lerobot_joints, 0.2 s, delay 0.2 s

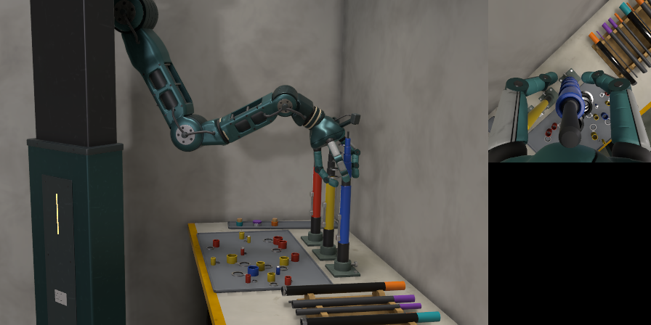R joints 67 21 96 21 -63 130, 310 -510 249, 3 -47 -88, -89 38 -24, 45, tips 0 -31 152, 27 16 152, -27 15 153. Torso joints 734. Base. Camera -1062 -1232 548, 79 59 -17, 61 -80 1
{"j1.pos": 66.9, "j2.pos": 21.5, "j3.pos": 96.4, "j4.pos": 20.6, "j5.pos": -62.5, "j6.pos": 129.9, "grip.pos": 31, "thumb_x.pos": 0.0, "thumb_y.pos": -31.1, "thumb_z.pos": 152.4, "index_x.pos": 27.0, "index_y.pos": 15.6, "index_z.pos": 152.5, "middle_x.pos": -26.5, "middle_y.pos": 15.3, "middle_z.pos": 152.8, "t1.pos": 734.0, "forward.pos": 0.0, "left.pos": 0.0, "turn_left.pos": 0.0}

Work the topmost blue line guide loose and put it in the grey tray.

{"j1.pos": 65.5, "j2.pos": 23.7, "j3.pos": 99.4, "j4.pos": 15.1, "j5.pos": -67.4, "j6.pos": 137.3, "grip.pos": 32, "thumb_x.pos": 0.0, "thumb_y.pos": -32.0, "thumb_z.pos": 152.3, "index_x.pos": 28.2, "index_y.pos": 16.4, "index_z.pos": 152.5, "middle_x.pos": -27.7, "middle_y.pos": 15.7, "middle_z.pos": 152.7, "t1.pos": 734.0, "forward.pos": 0.0, "left.pos": 0.0, "turn_left.pos": 0.0}
